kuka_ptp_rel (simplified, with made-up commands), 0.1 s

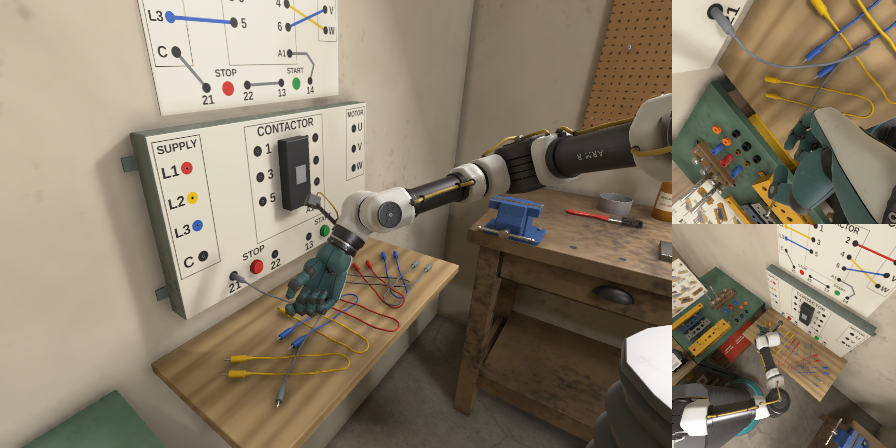R joints -14 70 106 83 -39 131, 476 -413 169, 70 69 -17, 10 -34 -94, 11, tips 18 28 106, 18 66 108, 7 43 74, -10 41 66, -21 39 60. Torso joints 448. Base. Camera 471 105 549, -14 -90 -41, -99 16 -2

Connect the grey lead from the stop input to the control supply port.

PTP_REL {A1 0.02, A2 -0.28, A3 0.52, A4 -0.88, A5 -0.58, A6 -3.03}
GRIP(10.9)
